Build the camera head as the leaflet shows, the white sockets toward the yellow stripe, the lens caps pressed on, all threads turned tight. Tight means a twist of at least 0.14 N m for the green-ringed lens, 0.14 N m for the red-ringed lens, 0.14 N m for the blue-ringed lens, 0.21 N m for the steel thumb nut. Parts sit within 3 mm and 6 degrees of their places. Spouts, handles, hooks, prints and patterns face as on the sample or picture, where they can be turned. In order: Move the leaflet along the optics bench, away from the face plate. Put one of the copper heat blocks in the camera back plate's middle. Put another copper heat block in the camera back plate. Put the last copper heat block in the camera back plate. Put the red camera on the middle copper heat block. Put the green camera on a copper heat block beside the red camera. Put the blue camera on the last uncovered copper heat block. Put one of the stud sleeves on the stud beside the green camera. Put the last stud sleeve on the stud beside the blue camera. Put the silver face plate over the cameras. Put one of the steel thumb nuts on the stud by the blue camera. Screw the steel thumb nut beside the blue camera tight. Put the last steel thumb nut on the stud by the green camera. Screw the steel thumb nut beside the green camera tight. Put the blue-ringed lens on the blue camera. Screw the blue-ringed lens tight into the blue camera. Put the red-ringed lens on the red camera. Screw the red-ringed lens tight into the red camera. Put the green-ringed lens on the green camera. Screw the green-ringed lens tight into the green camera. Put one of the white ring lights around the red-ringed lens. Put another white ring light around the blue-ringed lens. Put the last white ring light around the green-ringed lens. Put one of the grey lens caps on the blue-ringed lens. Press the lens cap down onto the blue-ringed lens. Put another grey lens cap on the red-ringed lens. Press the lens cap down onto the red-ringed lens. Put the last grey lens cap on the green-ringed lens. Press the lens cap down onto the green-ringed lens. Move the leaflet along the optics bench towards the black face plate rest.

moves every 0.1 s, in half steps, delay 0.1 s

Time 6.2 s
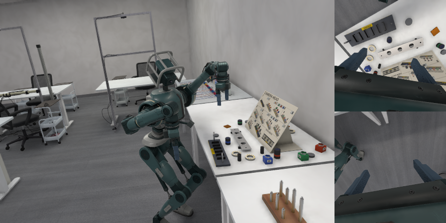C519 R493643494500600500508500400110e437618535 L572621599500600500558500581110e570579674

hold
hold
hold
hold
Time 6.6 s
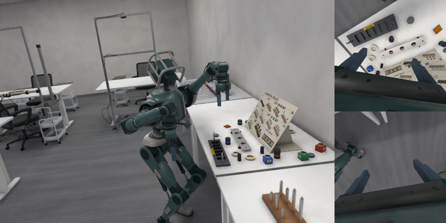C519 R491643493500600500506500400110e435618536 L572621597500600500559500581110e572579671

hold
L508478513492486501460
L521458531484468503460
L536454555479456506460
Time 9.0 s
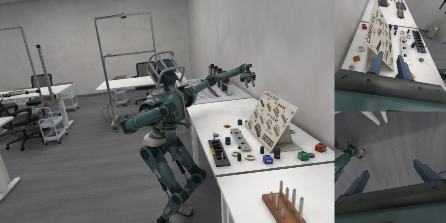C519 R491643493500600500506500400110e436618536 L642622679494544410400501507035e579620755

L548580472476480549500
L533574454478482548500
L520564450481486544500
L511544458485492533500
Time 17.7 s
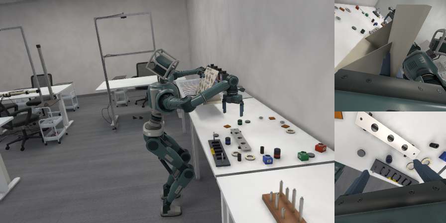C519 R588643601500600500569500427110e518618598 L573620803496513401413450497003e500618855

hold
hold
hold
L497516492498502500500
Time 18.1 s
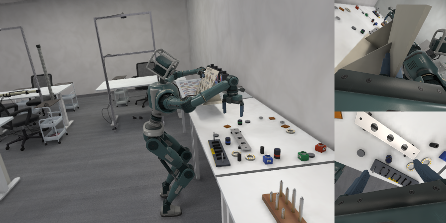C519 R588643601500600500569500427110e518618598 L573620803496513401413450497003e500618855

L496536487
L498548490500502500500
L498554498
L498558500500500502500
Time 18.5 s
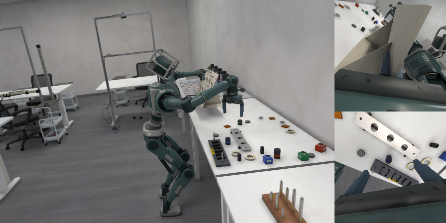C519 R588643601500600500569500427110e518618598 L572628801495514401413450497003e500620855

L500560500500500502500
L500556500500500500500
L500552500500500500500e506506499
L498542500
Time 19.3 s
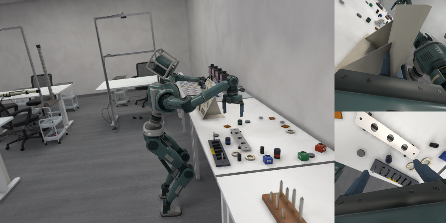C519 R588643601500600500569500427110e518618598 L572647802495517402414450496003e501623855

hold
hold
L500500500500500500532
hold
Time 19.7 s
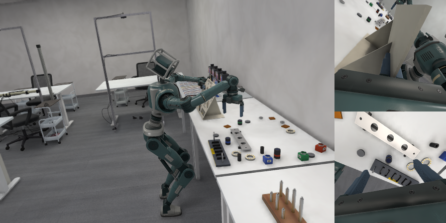C519 R588643601500600500569500427110e518618598 L572648802495518402413450495004e501624855

L500500500
hold
hold
hold
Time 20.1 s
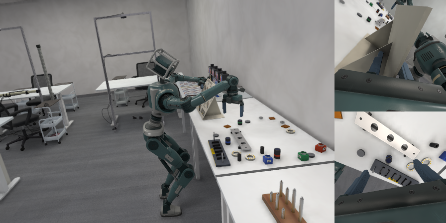C519 R588643601500600500569500427110e518618598 L572648802495518402413450495035e501624855

L500498512
L501496532
L502492550
L504490562
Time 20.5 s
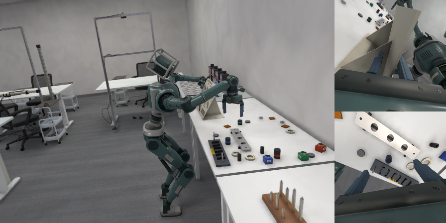C519 R588643601500600500569500427110e518618598 L573647806495517402413450495035e501624855

L503490564
L504490558
L503492544e517494493
L501494528e511490494
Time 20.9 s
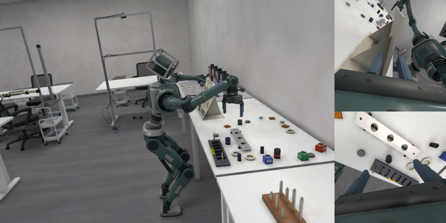C519 R588643601500600500569500427110e518618598 L573645820495517402413450495035e504624854

L501496518e508498497
L500498512
L501500506
L500500502
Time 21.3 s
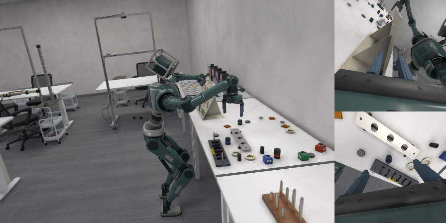C519 R588643601500600500569500427110e518618598 L574644824495517402413450495035e506623853

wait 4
L502502500
hold
hold
hold
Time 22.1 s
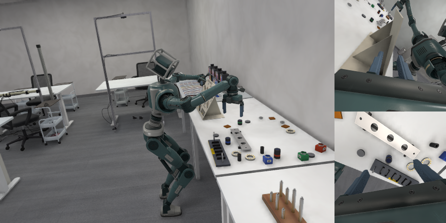C519 R588643601500600500569500427110e518618598 L574644824495517402413450495035e506623853

L500490500516500499521
L500478502534500498500
L498464502548500496500
L499458504558502496500
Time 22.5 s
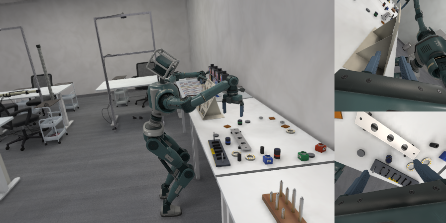C519 R588643601500600500569500427110e518618598 L574640824496539408413454485055e504618853

L501456508562502496500e496444488
L501454508564502495500e497436482
L499454506564502495500
L499452506564502497500
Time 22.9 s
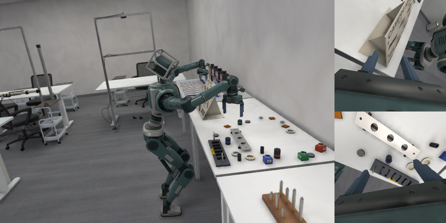C519 R588643601500600500569500427110e518618598 L574631825497574433411467468056e503609851

L499450508562502498500
L499450506562502496500
L496454503556502497500e501442467
L496462499548502498500e499448468
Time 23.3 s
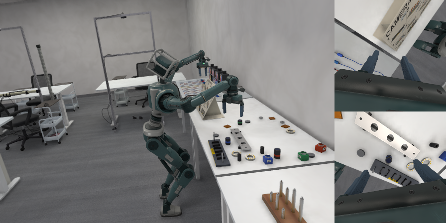C519 R588643601500600500569500427110e518618598 L573619827499598479410490458056e504592843

L497476494536500498500
L497488494522500498500
L497498496512502500500
L500504498506502501500
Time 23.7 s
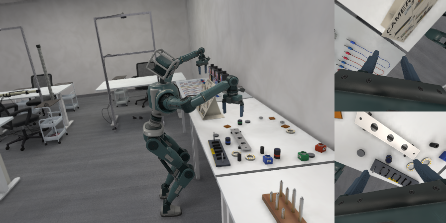C519 R588643601500600500569500427110e518618598 L573615826500600498410500457056e503587840

hold
hold
hold
hold
B499498504
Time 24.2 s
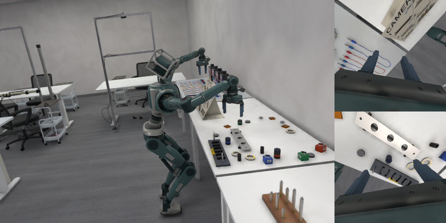C519 R588643601500600500569500427110e518618598 L573616826500600500410500457056e504587840

B498496511
B496493518
B494490526
B493487533
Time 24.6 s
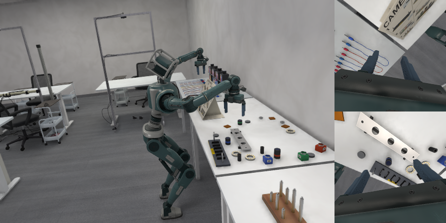C519 R591643604500600500572500430110e521618598 L567616828500600500411500454056e499587839

B492485540
B491483546
B489480553
B488478558
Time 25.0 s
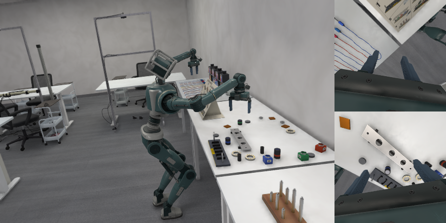C519 R603643613500600500580500440110e533618598 L550616832500600500418500443056e482587835

B488476563
B487474568
B486472572
B485471575
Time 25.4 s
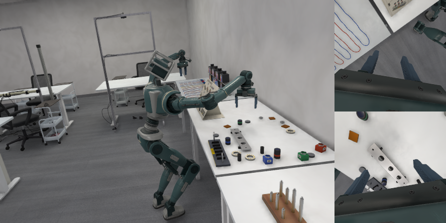C519 R620643634500600500592500460110e557618603 L518616834500600500434500425056e449587820

B485470578
B485469580
B485469581
B485469581
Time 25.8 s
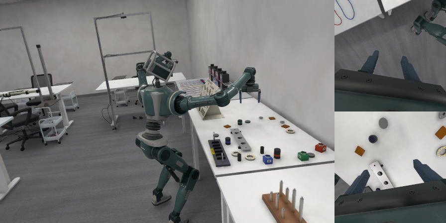C519 R632643659500600500599500484110e578618614 L484616828500600500454500411056e420587798

B484469581
B484469580
B485469579
B486470577
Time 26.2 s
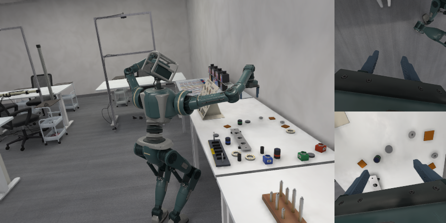C519 R637643683500600500600500506110e593618625 L456616816500600500474500403056e403587777

B486472574
L500500500 B486474570
B487475565
B488477561
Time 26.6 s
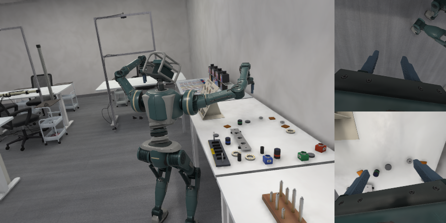C519 R637643709500600500596500528110e607618643 L430616798500600500497500400056e388587747

B489479556
B490481550
B491483543
B492486536
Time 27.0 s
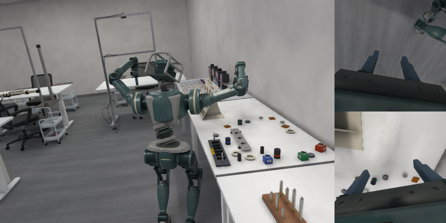C519 R633643727500600500590500544110e615618659 L415616781500600500513500401056e381587722

B494489530
B496492523
B497495515
B498497507
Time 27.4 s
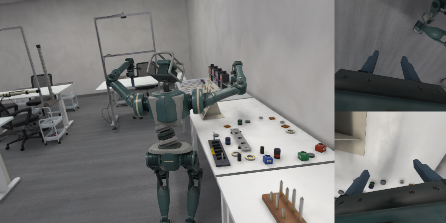C519 R630643737500600500586500551110e618618668 L408616772500600500522500402056e379587708

hold
hold
hold
hold
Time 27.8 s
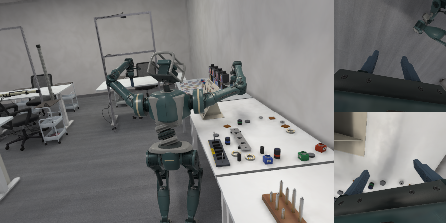C519 R630643737500600500586500552110e618618668 L408616771500600500522500403056e379587706

hold
R517504483500506500460
R539508465498512500460
R554522448496518501460
R563536441496520501460
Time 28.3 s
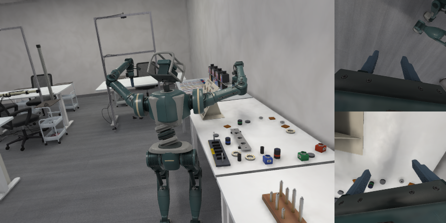C519 R636645732500600499589501546095e620620664 L408616771500600500522500403056e379587706

R567544438496522501465
R567544438496522499500
R565546438496522499500
R565548438498522498500
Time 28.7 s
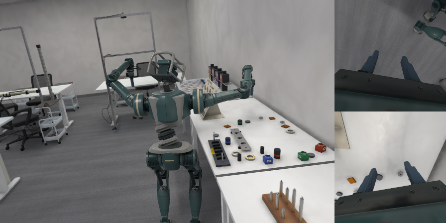C519 R649653720499600497594502533063e621624657 L408616771500600500522500403056e379587706

R565548440498522498500
R563548441496520499500
R563550441496520499500
R563552441496522499500
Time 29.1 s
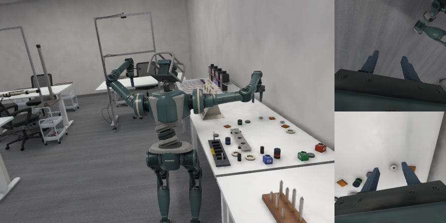C519 R663663707499600494599502517055e621628650 L408616771500600500522500403056e379587706

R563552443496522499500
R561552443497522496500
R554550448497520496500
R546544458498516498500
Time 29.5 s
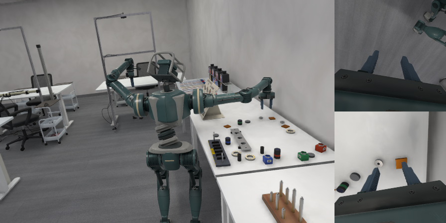C519 R679677692499600492600501498055e621630649 L408616771500600500522500403056e379587706

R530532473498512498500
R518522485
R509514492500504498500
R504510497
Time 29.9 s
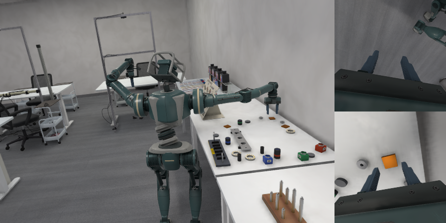C519 R685683687499600491600500491055e621630652 L408616771500600500522500403056e379587706

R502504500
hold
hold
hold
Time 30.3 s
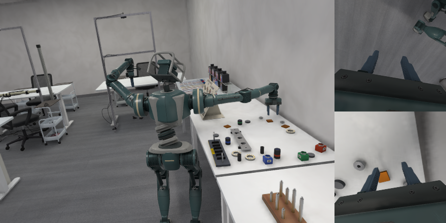C519 R685684687499600490599500489055e621630652 L408616771500600500522500403056e379587706

hold
R484502489500498500500
R468502477500496500500
R465502471500494500500
R467504475498494500500
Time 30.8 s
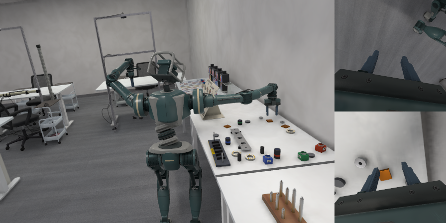C519 R682684684500600490600500491055e621631644 L408616771500600500522500403056e379587706

R477510484498496502500
R488514492500498502500
R495512497
R498508500e498506498
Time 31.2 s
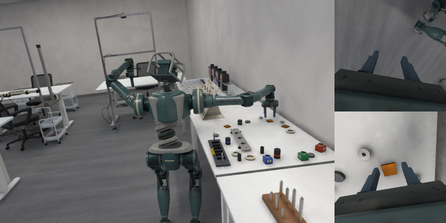C519 R677687680499599490600500494055e620632636 L408616771500600500522500403056e379587706

R500504500e498506502
Re500502502
hold
R500500500500500500460
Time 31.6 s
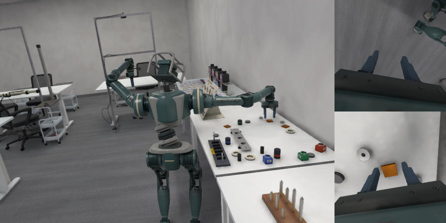C519 R677687680499599490600500494055e620633636 L408616771500600500522500403056e379587706

R500500500500500500460
R500500500500500500460
R500500500500500500460
R500500500500500500463
